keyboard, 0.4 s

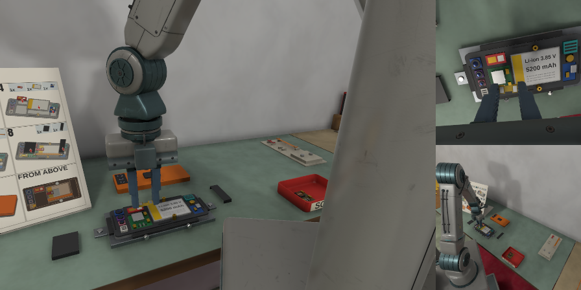R -118 265 429, 1 100 0, 93 -1 38, 25. Base. Camera 325, 2 34 94, 100 -5 0

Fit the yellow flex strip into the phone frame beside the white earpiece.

> a19 f14 s24 q4 x8
